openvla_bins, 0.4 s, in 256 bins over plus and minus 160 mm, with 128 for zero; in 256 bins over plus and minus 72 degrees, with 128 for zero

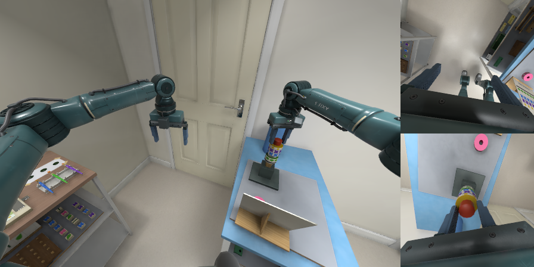R 328 30 565, 1 84 54, -100 1 0, 41. L -117 26 531, 0 84 55, 99 9 -14, 110. Base. Camera 567, 0 -84 -55

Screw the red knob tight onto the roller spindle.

128 128 128 127 128 128 60 128 128 128 128 128 128 255 128 128 128
